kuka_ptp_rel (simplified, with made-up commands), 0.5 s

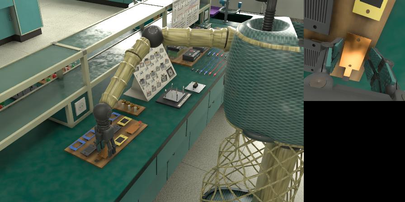R joints 95 -7 57 73 106 60 4, 735 261 866, 0 0 -100, -94 34 0, 60. Torso joints 758. Base. Camera 233 1411 1934, 19 -82 -53, -97 -22 0

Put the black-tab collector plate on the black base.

PTP_REL {A1 0.37, A2 0.16, A3 0.28, A4 0.20, A5 0.25, A6 0.37, A7 -0.12}
GRIP(45.0)
